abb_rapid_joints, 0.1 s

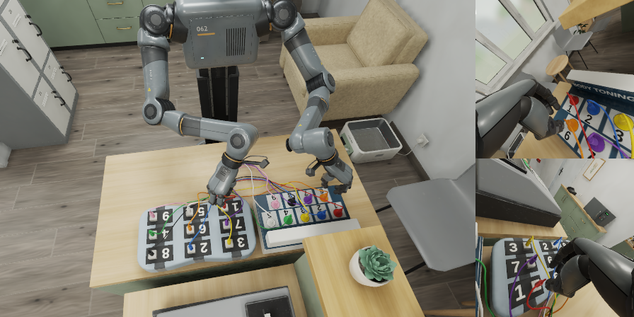R joints 46 17 -48 87 7 -110 97, 617 -71 165, 1 -1 -100, 67 -74 1, 21, tips 17 28 124, 25 66 125, 6 66 124, -13 40 66. L joints 35 36 -33 91 12 -102 89, 639 299 159, 0 0 -100, -52 -86 0, 21, tips 17 -28 123, 25 -66 125, 6 -66 124, -13 -40 66. Torso joints 768. Base. Camera 967 -110 945, -53 12 -84, 18 98 3
T_ROB_R: MoveAbsJ [45.6,16.7,-48.2,87.3,7.4,-110.0,96.9], vmax, fine, tool0;
T_ROB_R: g_MoveTo 21.5;
T_ROB_R: Set_thumb [16.7,28.1,124.0];
T_ROB_R: Set_index [25.3,66.2,124.9];
T_ROB_R: Set_middle [5.6,65.9,124.4];
T_ROB_R: Set_ring [-13.1,40.3,66.4];
T_ROB_L: MoveAbsJ [34.9,36.4,-32.6,90.8,11.6,-101.8,88.6], vmax, fine, tool0;
T_ROB_L: g_MoveTo 20.9;
T_ROB_L: Set_thumb [16.8,-28.3,123.4];
T_ROB_L: Set_index [25.2,-65.6,124.7];
T_ROB_L: Set_middle [5.6,-65.7,124.0];
T_ROB_L: Set_ring [-13.1,-40.4,66.4];
Set_torso [767.9];
Set_base [0.0,0.0,0.0];

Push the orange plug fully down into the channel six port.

T_ROB_R: MoveAbsJ [46.2,16.2,-48.6,86.5,7.6,-110.2,96.5], vmax, fine, tool0;
T_ROB_R: g_MoveTo 22.3;
T_ROB_R: Set_thumb [16.7,27.4,124.1];
T_ROB_R: Set_index [25.2,66.5,125.0];
T_ROB_R: Set_middle [5.6,66.2,124.5];
T_ROB_R: Set_ring [-13.1,40.3,66.6];
T_ROB_L: MoveAbsJ [35.1,36.2,-32.7,90.5,12.0,-101.8,88.0], vmax, fine, tool0;
T_ROB_L: g_MoveTo 22.8;
T_ROB_L: Set_thumb [16.4,-27.1,123.6];
T_ROB_L: Set_index [24.9,-66.3,124.9];
T_ROB_L: Set_middle [5.6,-66.5,124.2];
T_ROB_L: Set_ring [-13.2,-40.4,66.6];
Set_base [0.2,0.0,0.0];
